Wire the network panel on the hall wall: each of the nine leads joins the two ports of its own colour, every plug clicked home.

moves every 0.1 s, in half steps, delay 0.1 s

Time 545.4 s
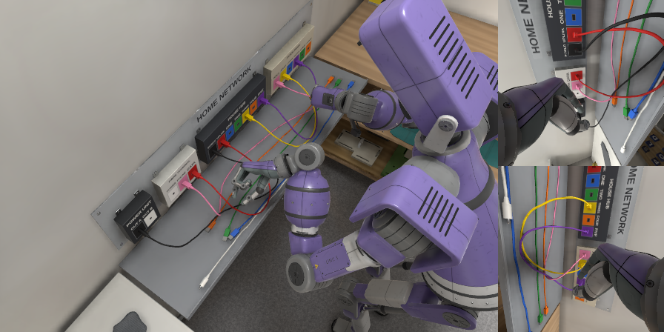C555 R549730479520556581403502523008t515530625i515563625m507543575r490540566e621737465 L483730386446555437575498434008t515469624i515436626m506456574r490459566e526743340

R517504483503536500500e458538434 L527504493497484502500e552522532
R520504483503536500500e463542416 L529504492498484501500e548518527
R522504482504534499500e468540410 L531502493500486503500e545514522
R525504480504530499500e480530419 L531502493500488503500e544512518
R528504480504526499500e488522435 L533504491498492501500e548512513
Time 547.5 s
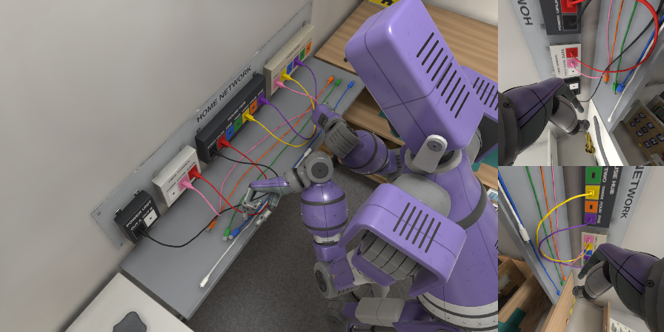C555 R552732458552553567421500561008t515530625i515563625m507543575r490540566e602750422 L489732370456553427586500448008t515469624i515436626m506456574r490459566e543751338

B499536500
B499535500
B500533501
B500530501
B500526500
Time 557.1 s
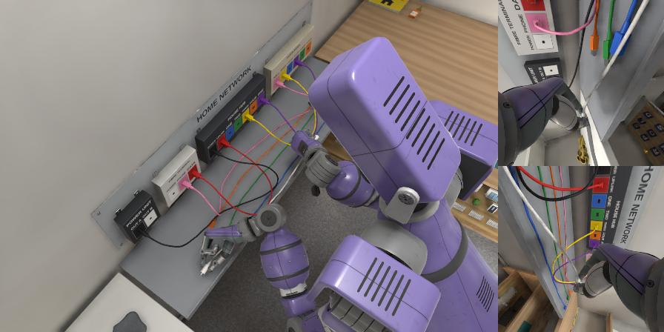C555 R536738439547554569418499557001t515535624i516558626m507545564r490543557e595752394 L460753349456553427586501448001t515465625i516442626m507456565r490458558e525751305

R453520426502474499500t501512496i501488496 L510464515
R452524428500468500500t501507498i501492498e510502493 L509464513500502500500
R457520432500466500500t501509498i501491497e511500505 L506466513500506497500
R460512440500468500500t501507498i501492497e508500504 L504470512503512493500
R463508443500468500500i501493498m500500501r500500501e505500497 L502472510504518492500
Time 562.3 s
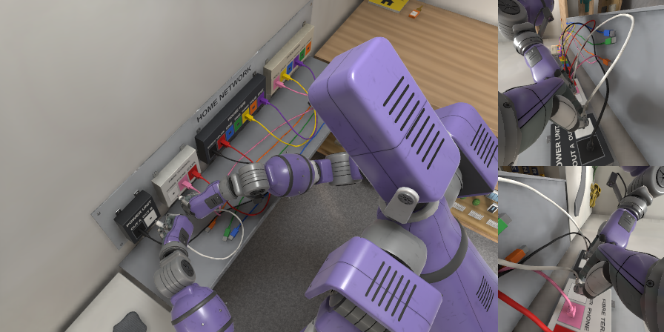C555 R445738389431553549442500418001t514535624i516559626m507544564r490542557e555734411 L432738369430553549443500418002t515465625i516441626m507455564r490457557e494731273

R489500505497508495500 L489498505498500497500
R487500506495510493500 L487498506497502495500
R487500506497508495500 L487498506497502495500
R487498506498504497500 L489498508t500493498m500501501
R490498507499502498500 L490500507
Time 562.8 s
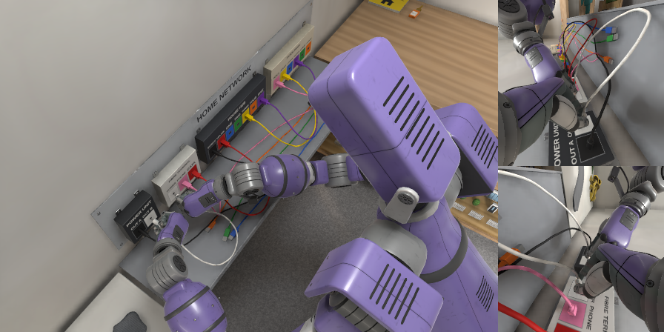C555 R442738390436557551438500422001t514535624i516559626m507544565r490542558e552733409 L429738371433556548442500419002t515465625i516441626m507455564r490457557e491729276

R493500507 L492500506
hold
Rt501508498i501492498 Lt500491497i502510496
R497500502t501509497i502491497r500500499 L497500502t500489497i502512496m500499499r500500499
Rt501511497i502489496m500501499 Lt500488496i502512496m500499498
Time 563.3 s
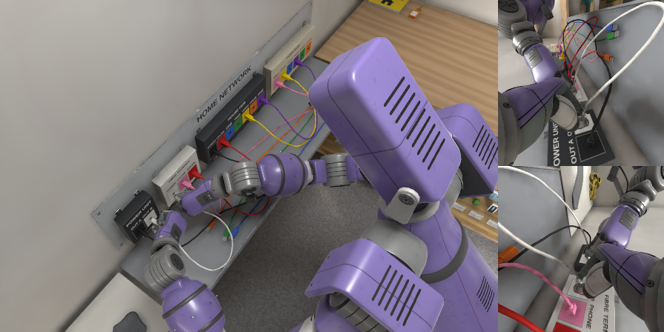C555 R441738391436558551437500422001t515535624i516558626m507544565r490542558e551732409 L428738372433556548442500419001t515465625i516442626m507456565r490457557e490729277

Rt501512496i502488496r500501498 Lt500486495i502513495
Rt501514496i501487496m500500498 Lt501485495i503515495
R496502505t501517494i502484494 L495500503t501482494i503518493r500500499
R495502506t501518494i502483493 L492500503m500500499
R491502511 L489502505
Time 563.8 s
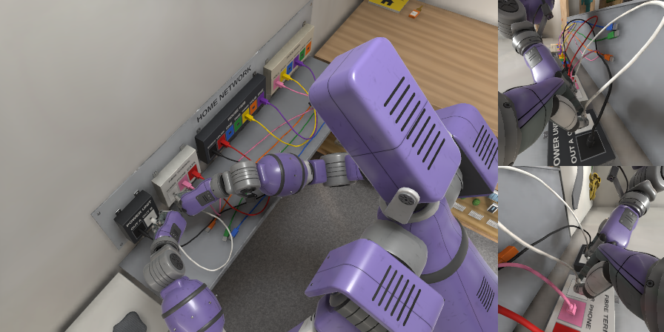C555 R441738391436558551437500422001t515536624i516557626m507545563r490543556e551732409 L427738372433556548442500419001t515464624i516442626m507455563r490457556e490729277

R489502512 L486502508i503518493
R488500514 L484500509
R486500515 L481500508
R484502516 L481502508
hold
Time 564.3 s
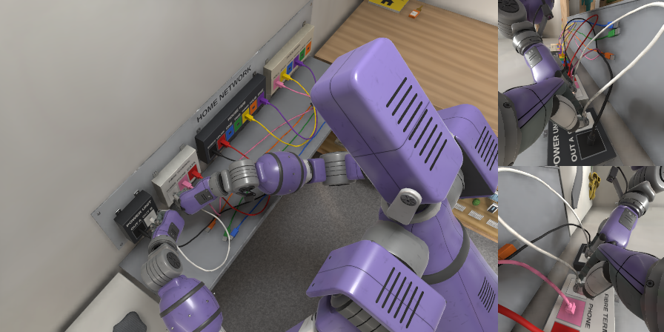C555 R440738392436558551438500422000t515535624i516557625m507545563r490543556e550731410 L426738372433556548441500419001t516465625i516443626m507455563r490457556e489729279

hold
R494504509 L491502504
hold
hold
L491502504
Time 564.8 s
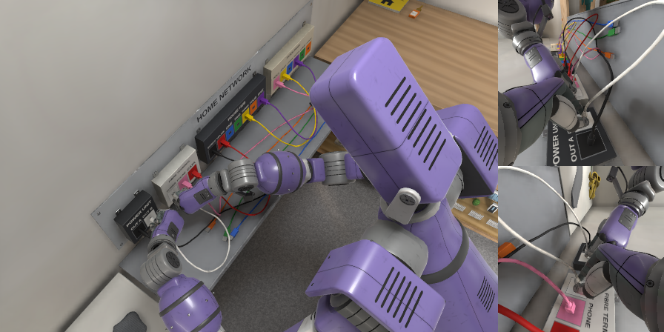C555 R440738392436558551437500422000t515535624i516557625m507545563r490543556e550731410 L426738373433556548441500419001t516464625i516443626m507455563r490457556e488729279

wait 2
R496502505t500509497i501492497 L494502502t500491497i502509497
R500500500500500500500t500501500i500499500 L498500501500500500500t500499500i500501500
Rt500499500i500501500 L500500500t500501500i500499500
R500502500t500499500i500501500 Lt500501500i499499500
R507502495t500498500i500502500 L507502495t500502500i500498500
R515502490t500498500i499502500 L513502491t500502500i500498500
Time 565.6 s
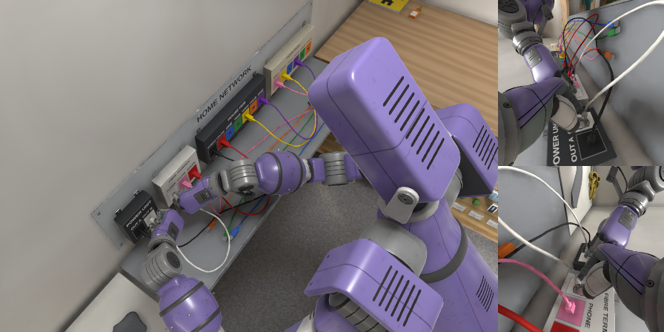C555 R440738392436558551437500422004t515533625i516559625m507545563r490543556e550731410 L426738373433556548441500419004t516466625i516441626m507455563r490457556e489729279

R516502489t500497500i499503500 L515502490t500504499i500496499m500501504r500501504
R515502490m500500502r500499502 L513500491t499502499r500502506
Ri500502500m500500504r500499505 Lm500501508r500503507
Rm500499504r500499505 Lm499500505r500501505
Rt500501500i500501500m499499507r500499505 L500500500m499499504r500500504
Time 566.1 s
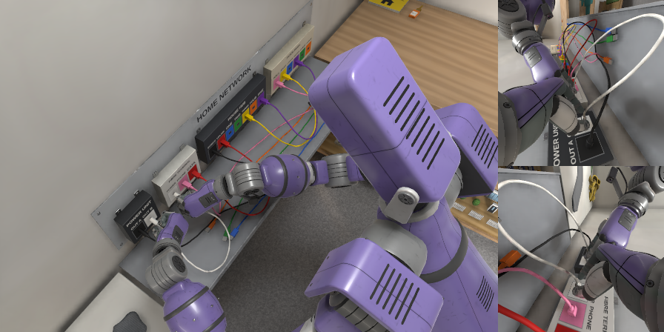C555 R443738390436558551438500422009t515530625i515562625m507544565r490542558e552733409 L429738370433556548441500419008t515470624i516437625m507456568r490460562e491729275

Rm499500505r500499505 Lm500500502
Rm499501504r500499504 Lm500500502
Rm500500502r500499503 Lm500500502r500500501
Rm500500502 Lm500500502
Rm500500502
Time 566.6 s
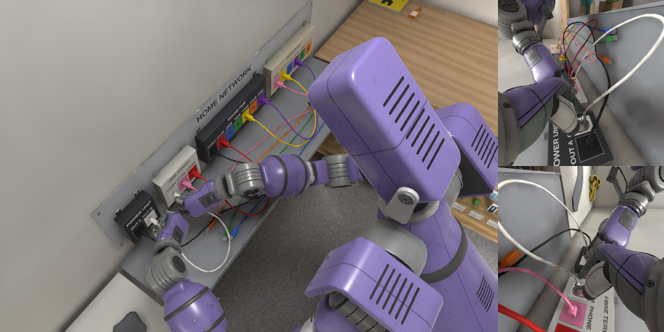C555 R443738390436558551437500422008t515531625i515563625m506544573r490540566e552733409 L429738370433556548441500419009t515470624i516436625m506456573r490460566e491729275

Rm500500502
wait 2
R503500500500494500500
R504502502500490500500
R504504502500490500500
R504506502
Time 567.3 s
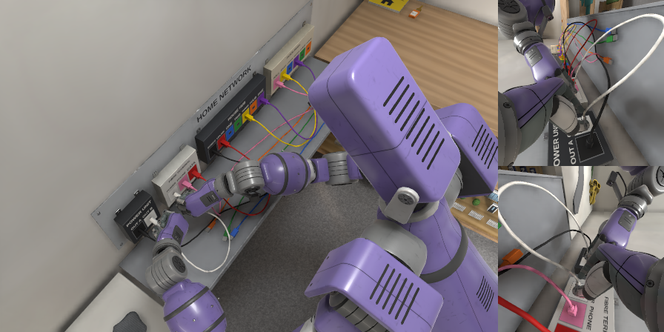C555 R443738390434558548441500419008t515531625i515563625m506543574r490540566e553733411 L429738370433556548441500419009t515470624i516436625m506456574r490460566e491729275

R501504502500496500500
hold
hold
hold
Rt500507500i500495500 L500502500500498500500t500496500i500504500
L502504499
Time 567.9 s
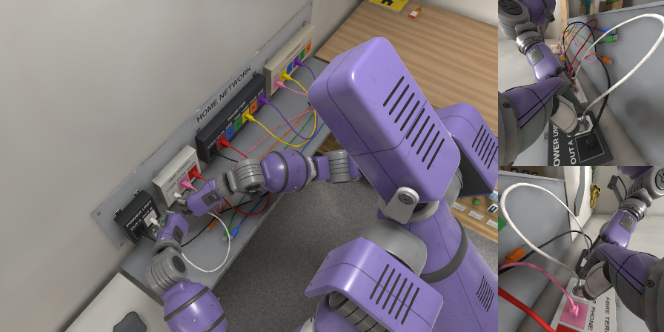C555 R444739390433558547443500418008t515531625i515563625m506543574r490540566e554733412 L429738370433556548441500419009t515470624i516436625m506456574r490460566e491729275

Rt500507500i500495500 L502504499500498500500i500504500
Rt500506499i500494500 Lt500497500i500504500
Rt500506499i501495500 Lt500497500i500504500
Rt500504499i500498499 Li501504500
Rt501510497i502492497m500500499r500500499 Lt500497500i501504500
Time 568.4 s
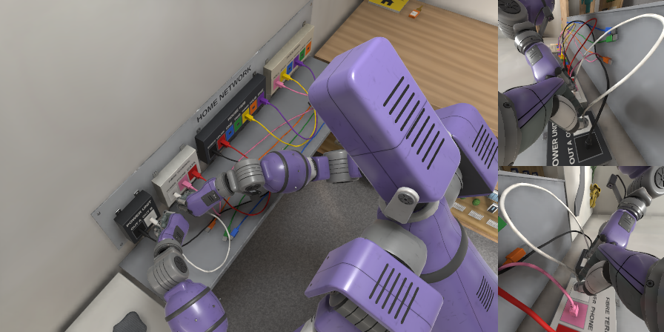C555 R444739390433558547443500418000t515538625i516557626m506543574r490540566e554733412 L429739370432556547443500418000t515464624i516442625m506456574r490460566e491730275

R500500500t501514495i502487495m500500497r500500497 Lt500497500i501505500
R499498498t501516495i502485495 L501500502t500499500i500502499
Ri502485495m500500497r500500497 L501500504t501493498i501508497m500500498r500500498
R499498498m500500497r500500497 L496500505t501489497i502511496m500500497r500500497
Rm500500497r500500497 L493500505m500500497r500500497
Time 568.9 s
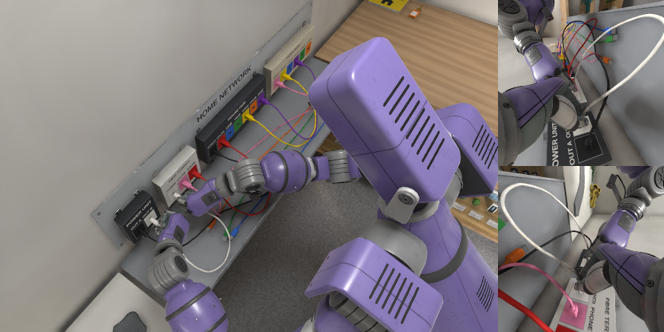C555 R443739390433558547443500418000t515540625i516556626m506544571r490540563e553733412 L429739371432556547443500418000t515464624i516445625m506456573r490460566e491730275

Rm500500497r500500497 L489498505i501511496m500500497r500500497
L484498509t500488496i501512496m500500497r500500497
R495500503m500500497r500501497 L480498509t500487495i502513495m500500497r500500497
R490500507 L480500509m500500497r500500497
R488500511t501516494m500500497 L477500509m500500497r500499497
